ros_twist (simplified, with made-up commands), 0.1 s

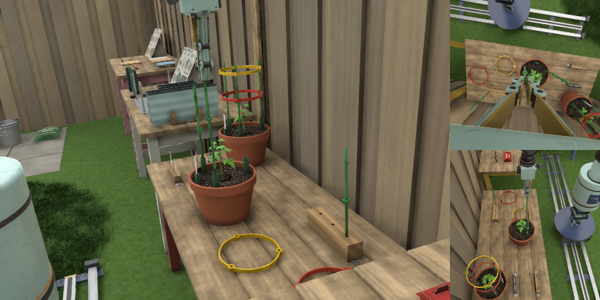R 270 -625 516, 0 0 -100, 100 -1 0, 6. Base. Camera -845 -318 699, 90 -28 -35, -32 -94 -8

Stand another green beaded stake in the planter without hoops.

twist: {linear: {x: 0.000, y: -0.002, z: -0.063}, angular: {x: 0.00, y: 0.00, z: 0.00}}
gripper: {position: 0.000}
cmd_vel: {linear: {x: 0.000, y: 0.000}, angular: {z: 0.00}}
